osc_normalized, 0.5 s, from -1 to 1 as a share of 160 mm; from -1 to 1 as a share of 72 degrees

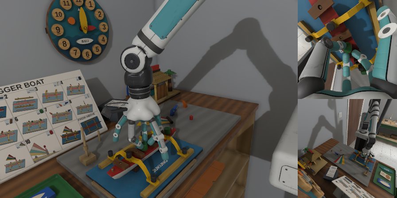R 492 222 102, -1 0 -100, 11 -99 0, 21, tips 0 -18 145, 91 -30 144, 11 17 145, -13 12 145, -91 -30 144. Base. Camera 119 589 432, 64 -69 -35, -75 -66 -6

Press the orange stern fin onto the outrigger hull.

[0.166, -0.519, 0.158, -0.008, 0.006, 0.174, 0.69, 0.000, -0.026, 0.006, 0.092, -0.030, -0.055, 0.008, -0.010, 0.004, 0.000, 0.022, 0.010, -0.088, -0.027, -0.053, 0.000, 0.000, 0.000]
